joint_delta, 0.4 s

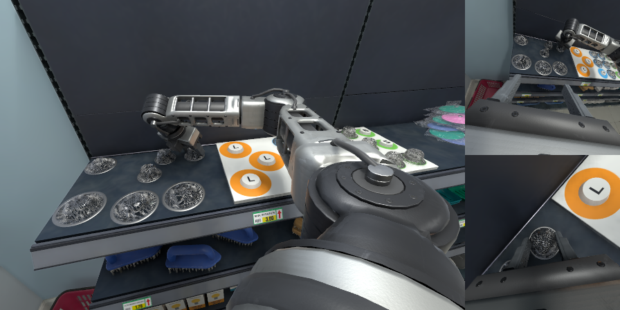R joints 84 62 -85 91 -125 102 -71, 483 -467 1042, 7 -55 -83, -99 -12 0, 49. L joints 96 44 -66 129 -93 59 38, 374 -5 1247, 38 -73 -57, -84 -53 12, 83. Torso joints 480. Base. Head -58 33. Camera 87 -76 1373, 45 -71 -54, -85 -53 0

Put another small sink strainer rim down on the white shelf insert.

R521508510509508525486491 L500501500501500500500500 B500500500
